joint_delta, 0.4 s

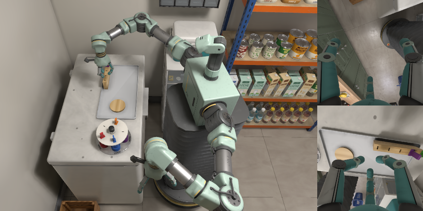R joints 108 56 -114 86 -109 98 -60, 522 -406 169, 0 1 -100, -55 -83 -1, 32, tips 0 -24 146, 21 12 147, -21 12 146. L joints 121 72 -99 122 -117 129 -85, 359 361 289, 0 0 -100, 0 -100 0, 142, tips 0 82 147, 71 -41 147, -71 -41 147. Torso joints 411. Base. Camera 456 731 1275, -15 -59 -79, -98 21 3

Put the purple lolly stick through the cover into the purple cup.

R499562475385492506389501t500500500i500500500m500500500 B500500500
